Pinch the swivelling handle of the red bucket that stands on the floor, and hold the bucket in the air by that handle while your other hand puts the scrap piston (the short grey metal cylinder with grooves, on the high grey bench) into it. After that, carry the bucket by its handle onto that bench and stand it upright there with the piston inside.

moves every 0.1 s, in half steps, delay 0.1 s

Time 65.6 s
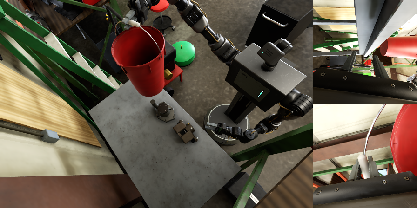C565 R440627403442498418499600499019e523676463 L542812335405491530515403519045e662841338

R404562534502522498500
R413566530502518498500
R417572527500514498500
R431574521500512498500
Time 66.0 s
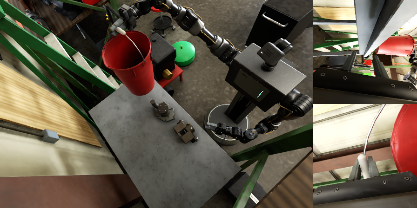C565 R423640410433500426500600501019e518682463 L542812335405491530515403519045e662841338

R444572516500508498500
R461568513500506498500
R476562508500504498500e482546539
R489550504
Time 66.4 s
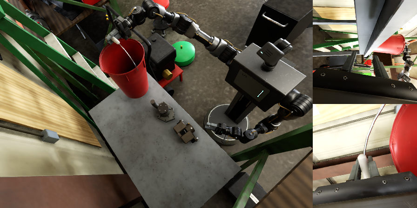C565 R410656413428501431501600501019e510693469 L542812335405491530515403519045e662841338

R500540500
R506530499
R509524498
R506518499
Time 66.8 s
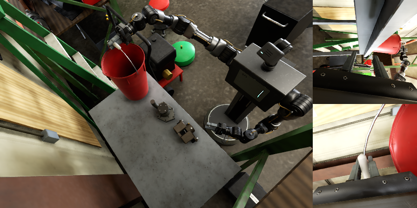C565 R409665414428502431501600501019e508701476 L542812335405491530515403519045e661841338

R504514499500500498500
R502514500
R502512498
hold
